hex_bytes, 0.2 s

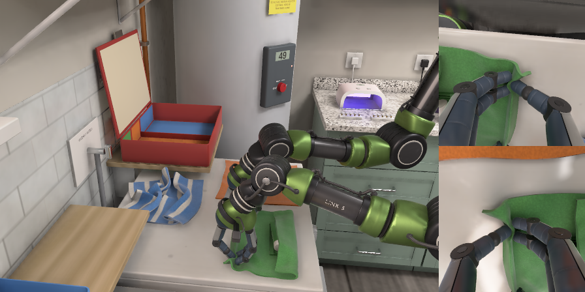R 70 612 870, -1 100 -1, 99 1 -13, 0, tips 0 -9 142, 12 9 144, -12 8 144. L 42 611 704, 0 100 0, -99 0 13, 0, tips 0 7 142, 12 -9 144, -12 -9 144. Base. Camera 628, 0 42 91, 100 -1 0

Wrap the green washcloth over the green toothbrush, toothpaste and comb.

80180C7C97F88027FFFFF8008008008008008008008008008007FB7D6800800800FFF800800800800800800800800800800800800
